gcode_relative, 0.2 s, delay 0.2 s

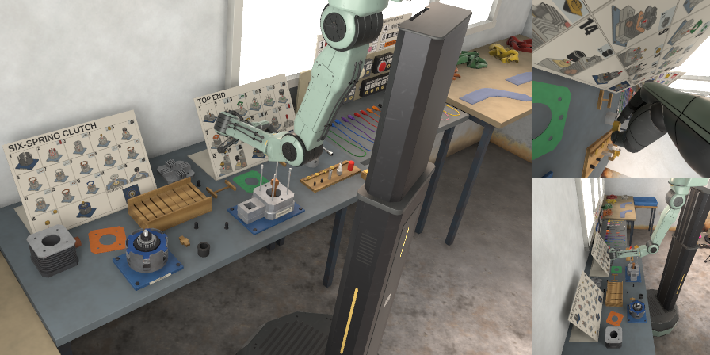R 401 -286 98, -71 -33 -62, 42 -91 0, 9, tips 20 36 149, 21 74 150, 9 53 77, -14 51 69. Base. Camera -424 1202 1178, 41 -71 -58, -84 -54 8

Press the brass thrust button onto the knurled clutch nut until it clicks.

G91 G1 X2.6 Y43.4 Z9.0 A0.0 B-0.1 C5.9 S0.0
M100 (thumb) 0.0 2.1 0.0
M100 (index) 0.0 -1.0 0.0
M100 (middle) 0.0 0.0 -1.1
